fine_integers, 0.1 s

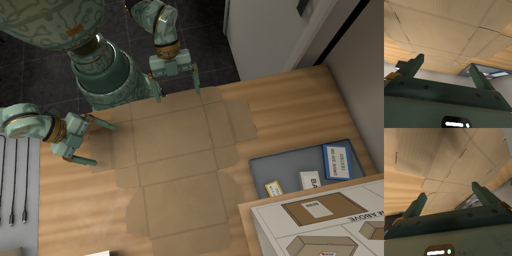R 542 -142 917, 40 41 -82, -33 90 29, 110. L 568 128 948, 52 -25 -82, 45 89 1, 110. Base. Camera 879 -12 1578, -30 16 -94, 61 79 -6
54229,-14175,91678,-3575,25906,5056,11000,56789,12836,94837,5865,24652,-1771,11000,0,0,0

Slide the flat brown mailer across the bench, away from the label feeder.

54250,-14178,91106,-3574,25906,5058,11000,56865,12376,94060,5865,24653,-1772,11000,-6,5,0
